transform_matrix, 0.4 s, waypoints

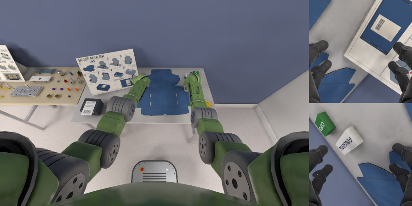R 782 -290 65, 65 -16 -74, -59 52 -62, 100, tips 18 -58 147, 18 58 147, -18 58 147, -18 -57 147. L 758 154 64, 58 33 -75, 43 65 62, 100, tips 18 58 147, 18 -58 147, -18 -58 147, -18 57 147. Base. Head 0 58. Camera 106 -1 802, 53 0 -85, 0 -100 0
right matrix: -0.480 -0.587 0.652 0.782 -0.842 0.516 -0.155 -0.290 -0.245 -0.624 -0.742 0.065; gripper: 0.100; thumb: 0.018 -0.058 0.147; index: 0.018 0.058 0.147; middle: -0.018 0.058 0.147; ring: -0.018 -0.057 0.147
left matrix: -0.688 0.435 0.581 0.758 0.686 0.651 0.325 0.154 -0.237 0.623 -0.746 0.064; gripper: 0.100; thumb: 0.018 0.058 0.147; index: 0.018 -0.058 0.147; middle: -0.018 -0.058 0.147; ring: -0.018 0.057 0.147
base: 0.000 0.000 0.000
head: 0.000 1.012

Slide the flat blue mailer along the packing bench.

right matrix: -0.479 -0.586 0.653 0.772 -0.843 0.516 -0.155 -0.284 -0.246 -0.625 -0.741 0.050; index: 0.018 0.058 0.146; middle: -0.018 0.058 0.146; ring: -0.018 -0.058 0.146
left matrix: -0.690 0.427 0.585 0.749 0.681 0.656 0.326 0.148 -0.244 0.623 -0.743 0.049; gripper: 0.101; thumb: 0.018 0.059 0.147; ring: -0.018 0.058 0.147
head: -0.002 1.011
